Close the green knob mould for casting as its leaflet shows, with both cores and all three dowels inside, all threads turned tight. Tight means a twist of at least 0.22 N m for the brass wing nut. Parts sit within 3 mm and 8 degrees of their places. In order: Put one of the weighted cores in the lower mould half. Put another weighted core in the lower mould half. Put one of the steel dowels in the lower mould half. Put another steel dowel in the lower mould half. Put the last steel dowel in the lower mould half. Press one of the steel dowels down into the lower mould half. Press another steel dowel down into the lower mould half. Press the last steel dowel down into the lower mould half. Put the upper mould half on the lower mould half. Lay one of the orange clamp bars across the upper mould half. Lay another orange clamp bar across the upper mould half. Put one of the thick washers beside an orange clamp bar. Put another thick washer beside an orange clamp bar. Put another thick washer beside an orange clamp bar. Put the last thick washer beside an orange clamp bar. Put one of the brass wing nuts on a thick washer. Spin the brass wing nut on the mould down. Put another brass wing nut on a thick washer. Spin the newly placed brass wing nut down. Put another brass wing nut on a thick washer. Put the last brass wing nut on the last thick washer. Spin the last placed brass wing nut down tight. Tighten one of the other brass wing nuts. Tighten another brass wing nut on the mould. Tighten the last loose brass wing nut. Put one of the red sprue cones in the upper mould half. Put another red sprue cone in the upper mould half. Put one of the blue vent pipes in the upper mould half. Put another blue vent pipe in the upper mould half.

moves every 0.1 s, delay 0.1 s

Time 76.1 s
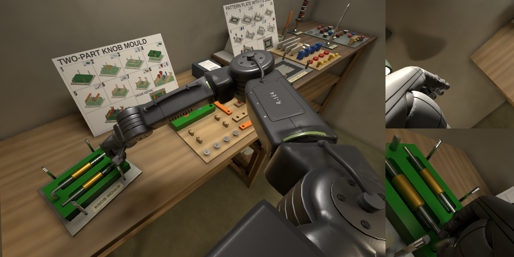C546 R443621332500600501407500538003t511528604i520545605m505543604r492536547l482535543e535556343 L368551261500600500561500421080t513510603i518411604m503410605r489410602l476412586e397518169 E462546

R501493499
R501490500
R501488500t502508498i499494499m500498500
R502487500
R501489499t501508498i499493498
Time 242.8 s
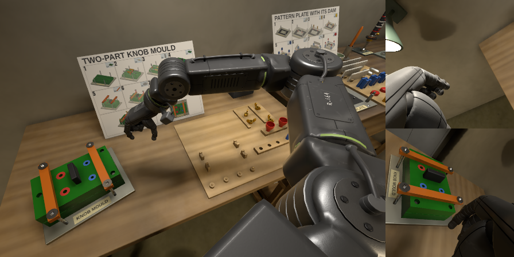C546 R466598335499600499400499504031t513510605i513571605m505537563r492534555l483532550e567553337 L368551261500600500561500421080t513510603i518411604m503410605r489410602l476412586e397518169 E462546

R573513543500512499500t500506499i500493499m500500497r500500498l500501499
R574513543500512499500t500499500i500499500m501500500r499500500l500501500
R574514542500512499500t500504500i500495500m500500499
R574514541501512499500t500499500i500501500m500500501r500500501l500500501
R574513541501512499500
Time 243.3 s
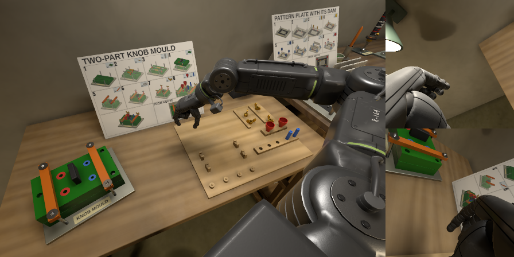C546 R499604355499600499403500523025t513513605i513565605m506537562r491534555l482533549e591556323 L367551261500600500561500421080t513510603i518411604m503410605r489410602l476412586e397518169 E462546

R575513540501512499500m500500501
R575513540501512500500t500499500e520503474
R575513538500512500500e517504478
R575513538501513499500e512505482 Le500502501
R575513536501513499500
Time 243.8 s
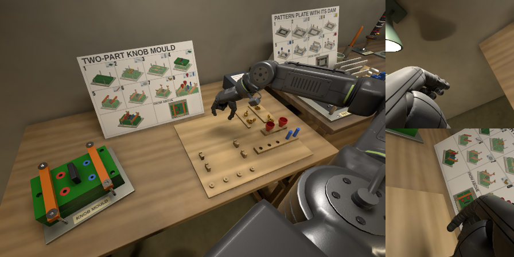C546 R530610372499600499408499539026t512513604i513566605m505537562r492534555l482533550e602556310 L367550261500600500561500421080t513510603i518411604m503410605r489410602l476412586e397518169 E462546

R569516533501513499500
R561519529501512499500
R544523521501512499500
R529525514501511499500
R514519506500508499500
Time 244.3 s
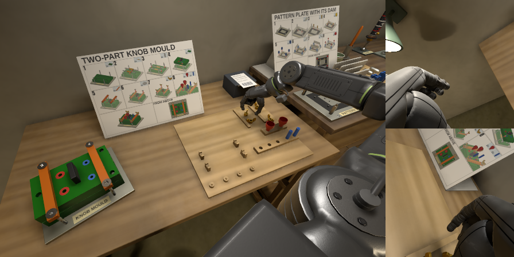C546 R558617385499600500417500555026t512513604i513566605m505537562r492534555l482533550e604557307 L367550261500600500561500421080t513510603i518411604m503410605r489410602l476412586e397518169 E462546

R506510502
hold
hold
hold
hold
R499499499
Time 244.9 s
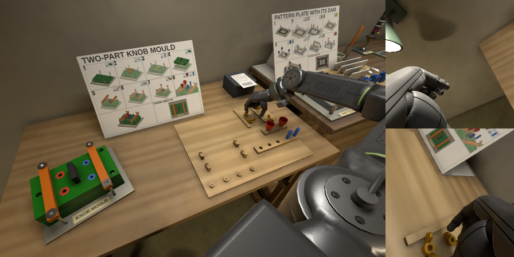C546 R562622387500600500421500561026t512513604i513566605m505537562r492534555l482533550e604557307 L367550261500600500561500421080t513510603i518411604m503410605r489410602l476412586e397518169 E462546

R498498499
hold
hold
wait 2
R500508498t500505500i500495500
R500517497500501500500
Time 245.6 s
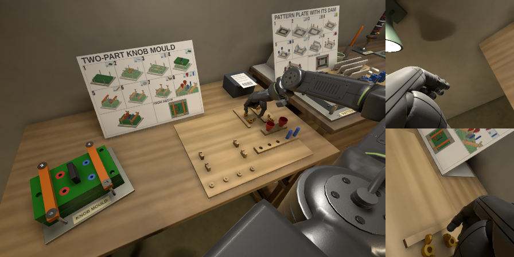C546 R561622387500600500421500561026t512513604i513566605m505537562r492534555l482533550e603557307 L367550261500600500561500421080t513510603i518411604m503410605r489410602l476412586e397518169 E462546

R500522497t500505500
R501520498t500504500i500496500
R500515499t500504500i500496500
R500510499t500504500i500496500
R500505499t500504500i500496500
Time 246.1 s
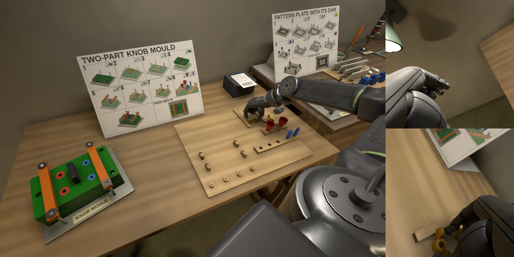C546 R562629387500600500421500562016t513519604i513559605m505537562r492534555l482533550e602558309 L367550261500600500561500421080t513510603i518411604m503410605r489410602l476412586e397518169 E462546

R500502498501499500500t500504500i500496500
Rt500504500i500496500
Rt500504500i500496500
Rt500504500i500496500
Rt500505500i500496500
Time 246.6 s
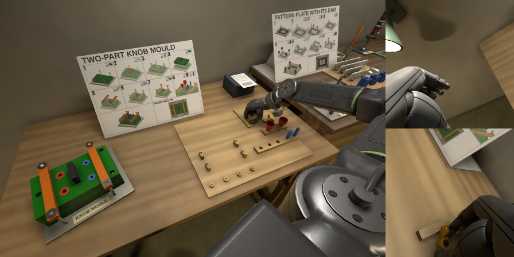C546 R561631386500600501421500561007t513525605i513553605m505537562r492534555l482533550e602558309 L367550261500600500561500421080t513510603i518411604m503410605r489410602l476412586e397518169 E462546

Rt500503499i500498499
Rt500506498i501494498m500500498r500500498l500500498
R500491499m500500497
R499476499t500508498i501493498r500500497
R486464494500498500500t501507498m500500497l501500498
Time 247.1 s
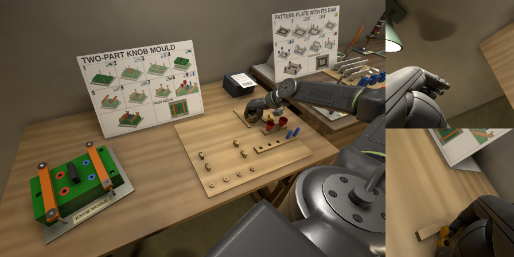C546 R561629386500600501421500561005t513527604i513552605m505537560r492534554l482533548e602558309 L367550261500600500561500421080t513510603i518411604m503410605r489410602l476412586e397518169 E462546

R465460486500496500500t501506499i501494499r500500498
R445466478500494500500t501505499i501495499m500500497r500501498l500500498
R431476473500494500500l500501499
R425485470500494500500m500500499
R422490469500494501500t501506498
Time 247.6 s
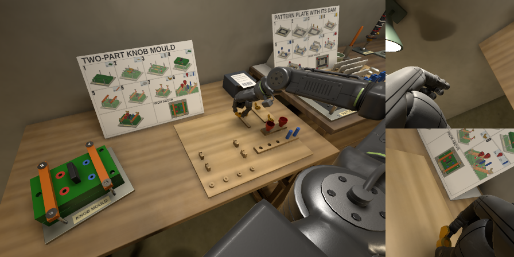C546 R543616380501600501417500556005t513527605i513552605m505537557r492534551l482534546e603556308 L367550261500600500561500421080t513510603i518411604m503410605r489410602l476412586e397518170 E462546

R422491468500494501500t501507498i501493498r500501499l500500499
R422491468500494501500t501508498i501492498m500500499
R422491468499494501500r500501498e470503534
R422492469499494501500m500501498l500501499e463500537 Le499499500
R422491469500494501500
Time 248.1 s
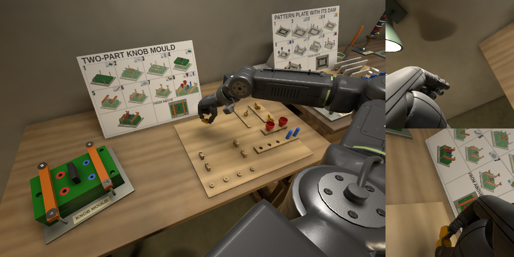C546 R510613367501600501413500549005t513527604i513552606m505537556r492536549l482534545e596557318 L367550261500600500561500421080t513510603i518411604m503410605r489410602l476412586e397518169 E462546

R422491470501493500500
R423491469500493500500
R422491469500494501500
R422491469500494501500e435497531
R422491469500494501500e430496527
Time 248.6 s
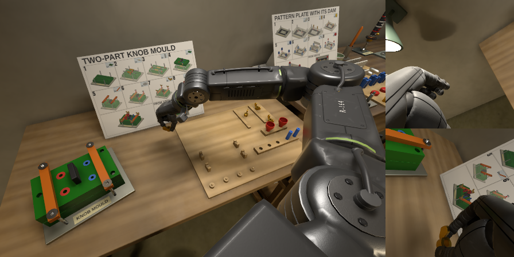C546 R477610355501600500409501540005t513527604i513551606m505538555r492536549l482535544e575557334 L368551261500600500561500421080t513510603i518411604m503410605r489410602l476412586e397518169 E462546

R423490469500494501500e426495521
R423491469500494501500e425497515
R423491469500494501500e423498509
R423491469500494501500e422498502
R423491469501494501500e422498495
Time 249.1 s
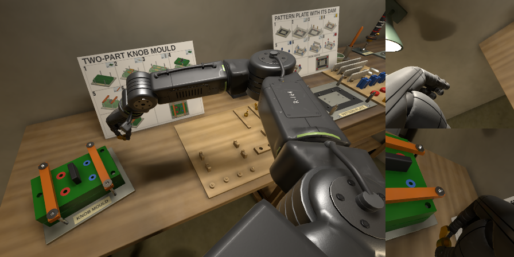C546 R445607343501600500405501532005t513527604i513552606m505538555r492536549l482535544e545556343 L368551261500600500561500421080t513510603i518411604m503410605r489410602l476412586e397518169 E462546

R423491469501494501500e421498488
R423491470501494501500e421498481
R423491470500494501500e423499474
R426493472500494501500e426501468
R432498474500494501500
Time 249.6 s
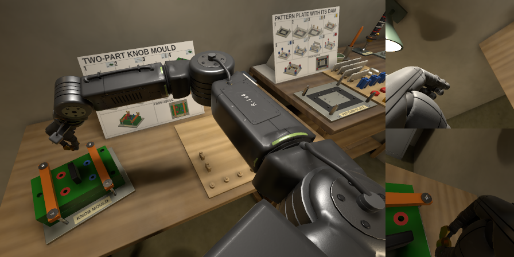C546 R415604331501600501403501525005t513527604i513552606m505538555r492536549l482535544e512554338 L368551261500600500561500421080t513510603i518411604m503410605r489410602l476412586e397518169 E462546

R445505479500494501500
R462515485500494501500
R479516492501495502500
R491512498
R498505501
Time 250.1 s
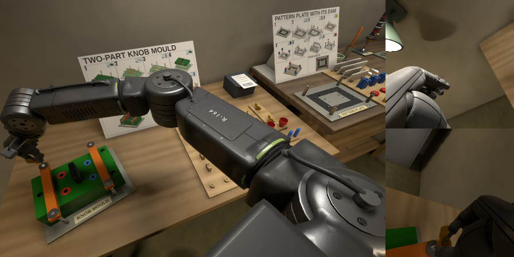C546 R393607323501600501401501515005t513527604i513552606m505538555r492536549l482535544e491558325 L368551261500600500561500421080t513510603i518411604m503410605r489410602l476412586e398518169 E462546

Rt501505499i500494498
Ri500495498m500499501r500500501l500499501
Rm500499502r500499501
hold
Rr500499501
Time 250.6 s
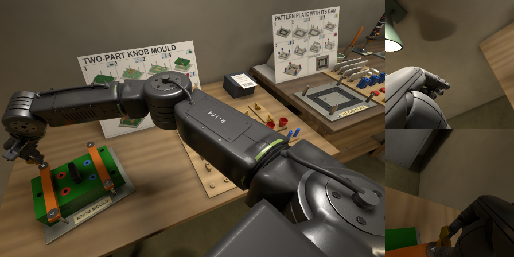C546 R392608323500600501401500515005t513527605i513552605m506537556r492535550l482534545e490559325 L368551261500600500561500421080t513510603i518411604m503410605r489410602l476412586e398518169 E462546

R503499500
R504499501
hold
hold
hold
R501500499500500499500
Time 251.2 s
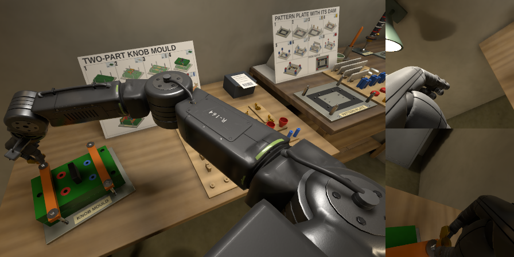C546 R392608323500600501401499515005t513527605i513552605m506537556r492534550l482534545e491559325 L368551261500600500561500421080t513510603i518411604m503410605r489410602l476412586e398518169 E462546

R500502499500500498500
R500505499
R501508499
R502508500
R502506500500501500500
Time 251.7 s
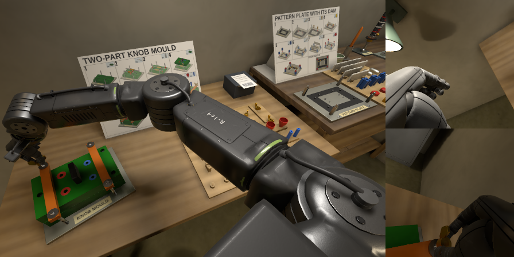C546 R392610323502600501401501515005t513527605i513552605m506537556r492534550l482534545e490560324 L368551261500600500561500421080t513510603i518411604m503410605r489410602l476412586e398518169 E462546

R502503500500507500500
R501501500500516500500
R501500500500533500500e491491492
R501499500500548500500
R501499500500557500500e476499476
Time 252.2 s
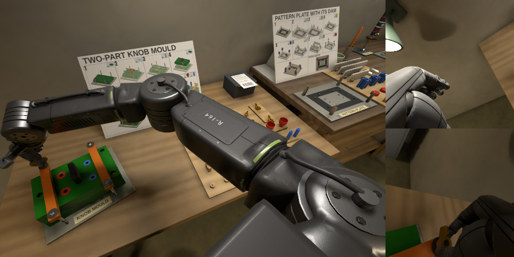C546 R392611323502600500407502537005t513527605i513552605m506537556r492534550l482534545e489559323 L368550261500600500561500421080t513510603i518411604m503410605r489410602l476412586e398518169 E462546

R501498501501556501500
R501497500501540501500
R501496500t503506499i501494499
R502496500500508500500t504507498
Rt504509497i501493498m500500499r499501499
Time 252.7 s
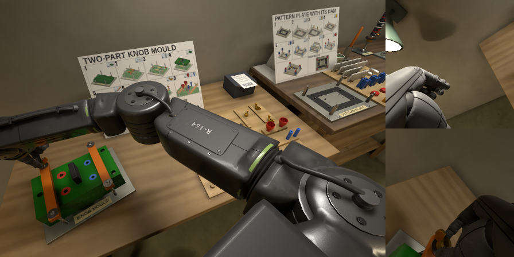C546 R392611323501600499444501583005t511526605i513551605m506537556r492534550l482534545e481559315 L368551261500600500561500421080t513510603i518411604m503410605r489410602l476412586e398518169 E462546

Rl500501499
Rm500500498r500501498
hold
Rt502509498
Rt501504499i500496499
R502497500500499501500t499500500i500499500m500500501r500500501
R502497500500500502500t500499500i500501500
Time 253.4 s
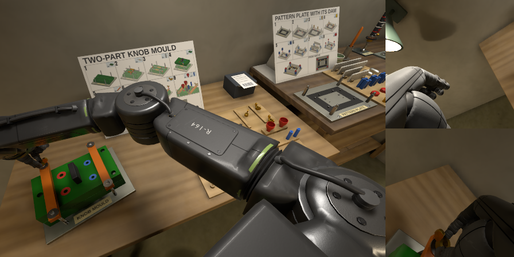C546 R392611323502600499445502583005t513526605i513551605m506537554r492536548l481535544e480559315 L368551261500600500561500421080t513510603i518411604m503410605r489410602l476412586e398518169 E462546

Rt500498500i500502500
Rt500498500i500502500
Rt500497500i500503500
Rt500493500i500508500m500500502r500500502l500500501
Rt500488500i500513500m500499503l500500502
